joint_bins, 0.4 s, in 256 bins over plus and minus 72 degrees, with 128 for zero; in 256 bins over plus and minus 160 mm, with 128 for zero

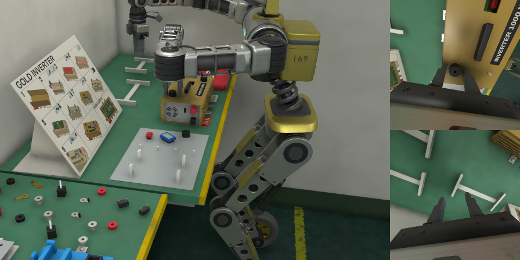R joints 95 45 -90 83 93 -94 10, 511 -252 136, 0 0 -100, -48 87 0, 47. L joints 89 24 -90 114 89 -90 169, 348 35 91, 0 0 -100, -98 20 0, 38. Torso joints 356. Base. Camera 226 1440 710, 2 -88 -48, -100 -4 3

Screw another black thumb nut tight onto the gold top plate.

128 128 128 128 128 128 128 108 128 128 128 128 128 128 128 0 128 128 128 128
